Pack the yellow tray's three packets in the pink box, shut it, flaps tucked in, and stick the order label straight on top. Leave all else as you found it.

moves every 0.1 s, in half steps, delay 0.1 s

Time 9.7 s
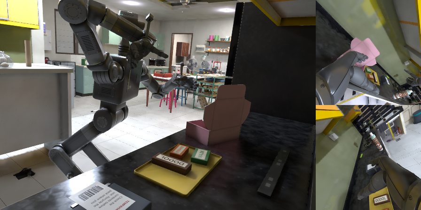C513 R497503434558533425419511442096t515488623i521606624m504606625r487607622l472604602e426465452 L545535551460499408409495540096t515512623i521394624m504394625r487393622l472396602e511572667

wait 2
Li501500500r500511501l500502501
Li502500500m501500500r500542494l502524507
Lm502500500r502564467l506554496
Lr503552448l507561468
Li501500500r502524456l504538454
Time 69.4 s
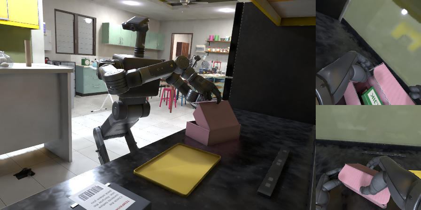C513 R572548503542583537567499426069t515505624i524589625m507589625r490541566l479540559e462533484 L596565518524522405403500475000t517461624i527448626m507447624r490457556l478458551e582580627

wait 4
Li492517492m499504498
hold
hold
R494490498509502504500 Lt496475488i492518492m500505498
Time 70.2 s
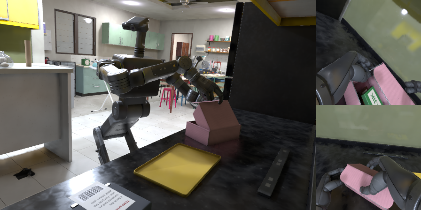C513 R573549504541583537568499427069t515505624i524589625m507589625r490541566l479540559e462533484 L596565518524522405403500475000t517461624i527448626m506448624r490457556l478458551e582580627

R493486495516502509500 Lt496474488i491518491
R493496495516502509500 Li492520490
R496518498510500507500 Lt498481492i496516493m499505498
R497530503507500505500 Lt499493497i498505498m500501499
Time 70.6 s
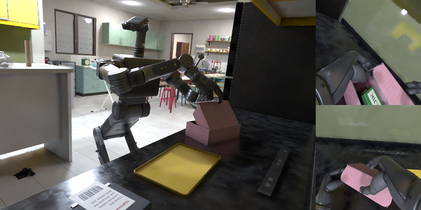C513 R572548503538582543567508426069t515505624i524589625m507589625r490541566l479540559e463533484 L596565518524522405403500475000t516461624i525448626m507447625r490457556l478458551e582580627

R495532502505500504500 Lt500501500i500499500m500499500
R495520502 Li501499500m500498500
R496510500498500499500 L495502502504504500500t500502500i500498500m500498500
R497508501r499499501l500499500 L490496524511514500500t500502500i499498500m500497500
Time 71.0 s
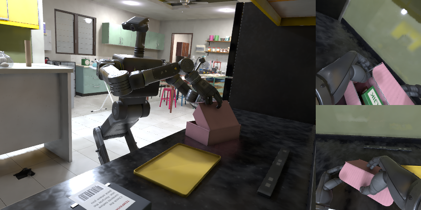C513 R572553504536581546567512427070t515504624i524589625m507589625r490541565l479540559e463535484 L595565518524522405403500476002t516462624i525445626m506445625r490457556l478458551e582580627

R497508501497500497500 L486492548518526503500t500505500i500494499m500494500r500501501l500501501
R497506501497500497500r499500502 L498488565524534504500t500511500i499488498m500489500r500500503l500500503
R497508501497500497500r500500502 L519488563528534506500t499515500i500484499m500485500r500502506l500501504
R497508501497500497500 L546490539531534505500t499514500i500486500m500487500r500501504l501503504
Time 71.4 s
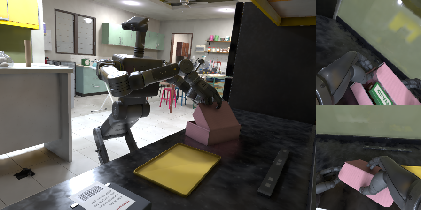C513 R572554504537582544567509426070t515504624i524589625m507589625r490540565l479539559e463536484 L594564527507534406400500492018t516470624i524436625m507437625r490457558l478459553e589565645

R497508501 L565492511530532506500t500508500r500502506l501502505
R496508498497500497500r500501502 L573496468528530506500t500503500i500497500r500501505l500500503
R498508499 L569502432528530506500r500501503l500500503
R498510499497500497500t499501500r500501503 L564508408529530504500r500500502e528498405
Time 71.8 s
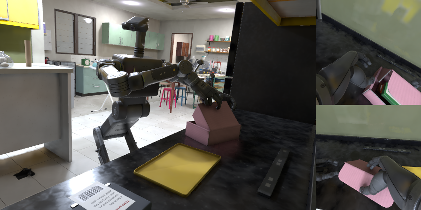C513 R572554504539582542567506426070t515504624i524589625m507589625r490540565l479539559e462537484 L606564527487551415401496513040t515480624i524425625m507426625r490460565l478460558e594553646

R498508499 L562508401531532505500
R496508498497500497500 L561508400531530505500l501500501
R496508500496500498500 L557510398531530505500
R496508500496500498500 L548516399531530505500
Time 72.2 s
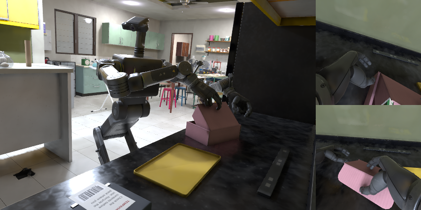C513 R572555504540583540567503426070t515504624i524589625m507589625r490540566l479539559e462537484 L618567509469566431406489532040t515481624i524425625m507426625r490460566l478461559e598552623

R497508501497500497500e496500498 L532522401532530503500
R497508501497500497500 L504534406532530503500
R496506500497500497500 L475548411532528503500
R495506502497500497500 L447560421532528503500
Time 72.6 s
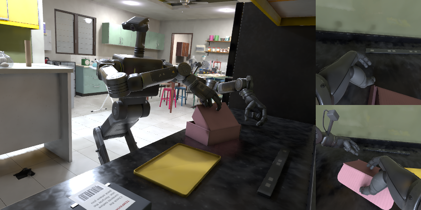C513 R572557504541583538567501426070t515504624i524589625m507589625r490540567l479539559e461537484 L622572491455576454415478547040t515481624i524425625m507426625r490460566l479461560e594546595

R495508502495500496500 L431564433530524502500
R498516499493500495500r500500501 L435550470522516501500
R502526494492502494500t499502501 L451530503513508499500
R504530491492502494500 L472514519
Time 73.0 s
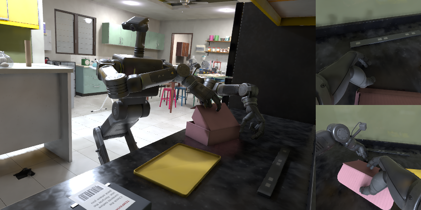C513 R572559503543583535568497426071t515503624i524589625m507589625r490541567l479539559e460539484 L611583482449582474422468554040t515481624i524425625m507426625r490460566l479461560e588546582

R507528490493500495500r499500500
R505524489493500495500t499505500
R504524491493500495500
R500522496489502491500t499506500r500499500
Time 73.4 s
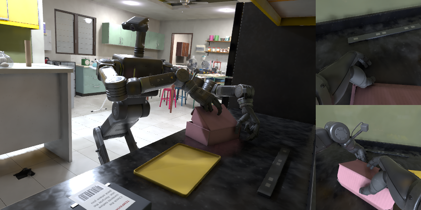C513 R574563502545584531567491427072t515502625i524589625m507589625r489541566l479539559e460542484 L608585484449582476422468554040t515481624i524425625m507426625r490460566l479461560e588547584

R494522504484502487500t499506500
R489524510480502485500t499507500r501499500
R488524512482500486500t499507500
R485518509495500496500t499507500
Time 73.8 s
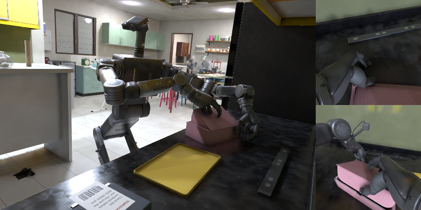C513 R573567502551583522566479428072t515502624i524589625m507589625r490540566l479539559e457547484 L608585484449582476423468554040t515481624i524425625m507426625r490460566l479461560e588547584

R482510505509500504500t499507500
R487504501520502513500e498484495
R491506501525502517500e506480496
R496510500525502517500t500502500
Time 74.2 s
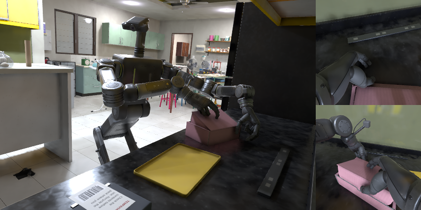C513 R571569503548583528567485427067t514508624i524589625m508592625r490540566l479539559e457545484 L608585484449582476422468554040t515481624i524425625m507426625r490460566l479461560e588547584

R496518500522500516500t501497500m497496500
R497526501515500511500t501496500m497494501r500501500
R497526501t501496500m496494501
Rt500497500m496494501
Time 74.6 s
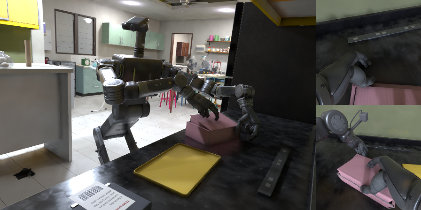C513 R571570504543583537567498426069t515506624i524589625m509592625r490540566l479539559e458545484 L609585484449582476423468554040t515481624i524425625m507426625r490460566l479461560e588547584

hold
Rt500499500m496494501
Rm496494501
R496512500502500505500m496493501
Rm496493500
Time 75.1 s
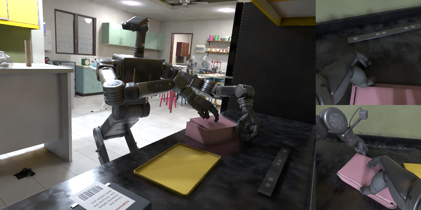C513 R571571504543582537568498426071t515504624i524589625m507591625r490540566l479539559e457546484 L608585484449582476422468554040t515481624i524425625m507426625r490460566l479461560e588547584

hold
Rm496493500
hold
R493512501m495493500
L498496499
hold
Rm496492500
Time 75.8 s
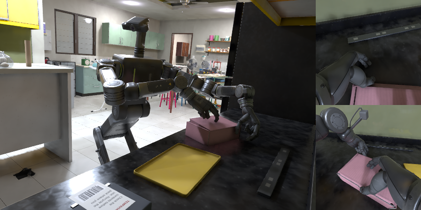C513 R571571504543582537568498427070t515504624i524589625m506590625r490540566l479539559e458545484 L609585484449582476423468554040t515481624i524425625m507426625r490460566l479461560e588547584

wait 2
R488502508m497492500
R481492520
R464488548
R454492567e489500495 L497496501
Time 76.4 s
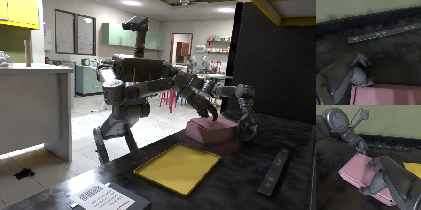C513 R568570507542583537567499426068t515504624i524589625m503585625r490540566l479539559e457545483 L609585483449582476423468554040t515481624i524425625m507426625r490460566l479461560e588547583

R460502557 L497496501
R477512534m500499500
R489524515m500499500
R495528507m500499501
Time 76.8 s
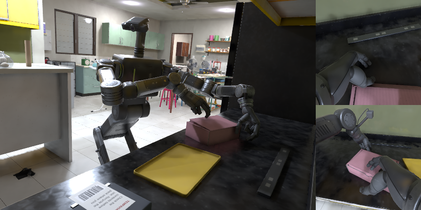C513 R563571515542583537567499426068t515504624i524589625m504586625r490540566l479539559e455547483 L608584483449582476423468554040t515481624i524425625m507426625r490460566l479461560e588547583

R497518503m500500501
Rm501501501
hold
Rm501502501
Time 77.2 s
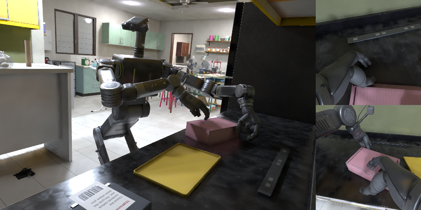C513 R563572515542583537567499426069t515504624i524589625m505587625r490540566l479539559e455548483 L608584483449582476422468554040t515481624i524425625m507426625r490460566l479461560e588547583

hold
R487486494500500500500t500506500i500494500m501494500 L504476502
R462452482499500497500t500511500i500488500m500489500 L510436502498502499500e507462494
R438434458492502488500t500512500i500488500m500488500 L511410505494510498500t500506500i500495500m500494500
R418446438485504478500t500511500i500488500m500488500 L501416513490522493500t500512500i500489500m500488500
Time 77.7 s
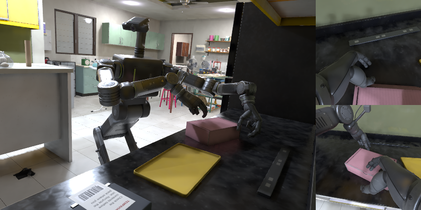C513 R557566512545582535567495426050t515513624i524579625m506577625r490540566l479539559e448545481 L611575484449582476424469557042t515481624i524424625m507425625r490460566l479461560e590542583

R409474424480508472500t500510500i500488500m500488500e370510483 L489442519486532492500t500516500i500484500m500484500
R407488417477508468500t500509500i500489500m500494500e356516495 L486460522483534493500t500518500i500483500m500482500
R408492415475508467500t500509500i500495500m500495500 L483474523485534494500t500518499i500482500m500482500
R410494416477508468500t500503500i500497500 L483480523485534494500t500515498i500489500m500485500
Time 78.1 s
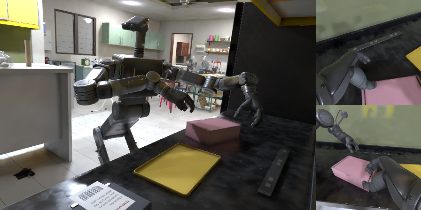C513 R540562495562576520559471425027t515525625i524566625m506567626r490540566l479539559e421547480 L608566487448583479437479574084t515502624i524403626m507404625r490460566l479461560e592541588

R409494417477508468500t500504500 L483482523484536491500i500494500
R409494417475508467500t500505499i499496500m500496499r500500499l500501500 L483486523483536493500t500505499i500496499
R409494417475508467500t500502500i500499500m500500499r499500500 L483486523483536493500
R409496419476508470500e392508554 L483488523483534493500
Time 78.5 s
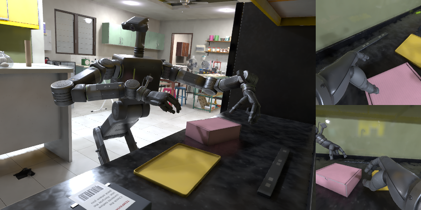C513 R523560479578563504546447429019t515529624i523564625m506564625r490540566l479539559e395551488 L605564492447583483456491589096t515512623i524395624m507395625r490460566l479461560e594544593

R411496424478506475500m500502500 L482490523486532492500
R414498432480506481500i500501500 L484490522485532494500
R418498437481506483500 L485492520487530494500
R421498442482508486500e451536559 L487492520487528494500
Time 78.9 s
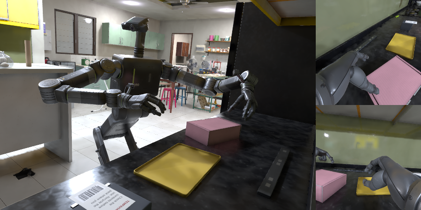C513 R506559465586551493535432436022t515528625i524565625m506566625r490540566l479539559e380553499 L602562496448584486476502597096t515512623i524394624m507395625r490460566l479461560e594546595

R422498443484508487500e462552564 L487494520488528493500
R416498442485508489500e473572573 L487494520485530494500
R405500437484508491500 L484494522485532494500
R396498433483510493500 L483494523485534494500
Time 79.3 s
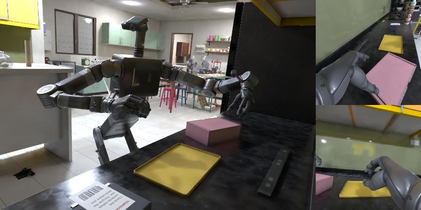C513 R490559453589543484527423442022t515528625i524565625m506566625r490540566l479539559e374566513 L600561500449585488496511599096t515512623i524394624m507395625r490460566l479461560e594548596

R392496432483512495500 L483492523484534491500
R392496436484512497500 L486494518488526493500
R393496439484510497500 L492496509494514498500
R394496443486510498500
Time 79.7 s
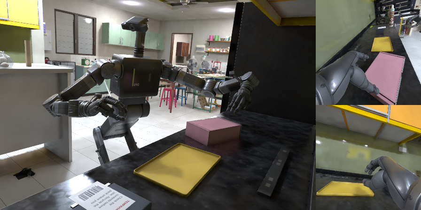C513 R468559440588539473521416449022t515528625i524565625m506566625r490540566l479539559e375578524 L597560503451587490514519597096t515512623i524394624m507395625r490460566l479461560e594549596

R396496444487510501500e513524514
R395496446488510503500
R395496446487510505500
R392496447489512506500
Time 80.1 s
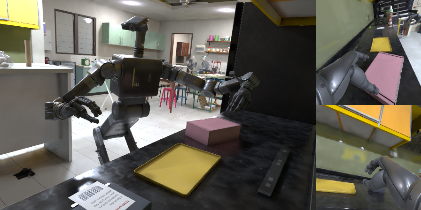C513 R447559429585538464520413455022t515528625i524565625m506566625r490540566l479539559e377581526 L597560503451586490514519597096t515512623i524394624m507395625r490460566l479461560e594549596

R391496449488512508500
R391496451490512509500
R392496451490512509500e498480475
R391496451492512509500e499476471
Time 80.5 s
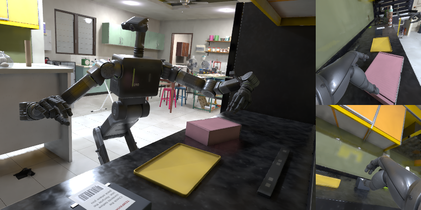C513 R425559418580539454521411460022t515528625i524565625m506566625r490540566l479539559e376577523 L597560503451586490514519597096t515512623i524394624m507395625r490460566l479461560e594549596

R392498451491512511500
R417498464492508509500
R457496484
R490496498499502502500
